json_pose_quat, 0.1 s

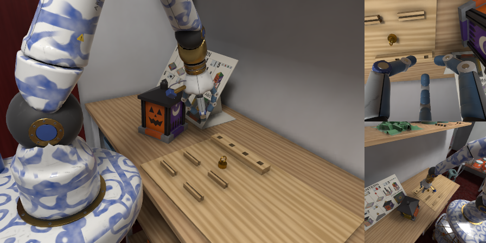R 491 121 159, 30 7 -95, 49 85 21, 38, tips 0 -27 146, 24 14 146, -23 13 147. Base. Camera 36 -435 496, 50 73 -46, 84 -54 5
{"arm": {"position": [0.491, 0.121, 0.159], "rotation": [0.138, 0.268, 0.951, 0.073], "gripper": 0.038, "thumb": [0.000, -0.027, 0.146], "index": [0.024, 0.014, 0.146], "middle": [-0.023, 0.013, 0.147]}, "base": [0.000, 0.000, 0.000]}

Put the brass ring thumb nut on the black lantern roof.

{"arm": {"position": [0.495, 0.098, 0.139], "rotation": [0.115, 0.194, 0.973, 0.044], "index": [0.023, 0.013, 0.146], "middle": [-0.024, 0.014, 0.147]}}
